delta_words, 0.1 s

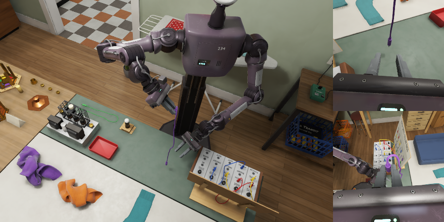R 81 755 566, 70 63 -33, -43 0 -90, 10. L 151 1168 573, -66 59 -46, -57 0 82, 34. Base. Camera 1277, 5 80 59, 100 -7 0

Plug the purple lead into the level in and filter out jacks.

R left 1 close 10 L left 20 down 15 near 12 tipaway 2 tipright 3
